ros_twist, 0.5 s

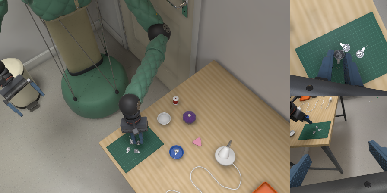R 640 -346 256, 79 33 -51, 37 -93 -3, 110. L 938 -13 71, 36 -10 -93, -48 -87 -9, 19. Camera 1488 -155 1347, -49 19 -85, 47 88 -8

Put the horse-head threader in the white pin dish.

right_twist: {linear: {x: 0.001, y: 0.002, z: 0.000}, angular: {x: 0.00, y: 0.00, z: 0.00}}
right_gripper: {position: 0.110}
left_twist: {linear: {x: -0.077, y: 0.207, z: -0.005}, angular: {x: 0.12, y: 0.15, z: 0.02}}
left_gripper: {position: 0.018}
